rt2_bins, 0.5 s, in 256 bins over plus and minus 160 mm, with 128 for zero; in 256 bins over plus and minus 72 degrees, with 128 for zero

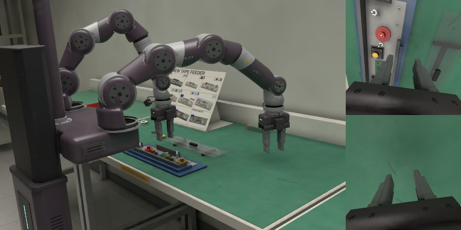R 560 -375 68, 0 0 -100, 92 -40 0, 44. L 379 22 72, -1 -1 -100, 100 -1 -1, 44. Base. Camera -485 -1183 527, 59 77 -24, 79 -61 -6

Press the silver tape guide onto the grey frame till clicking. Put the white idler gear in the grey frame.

0 128 127 128 128 128 128 135 182 198 128 128 128 126 136 128 128 128
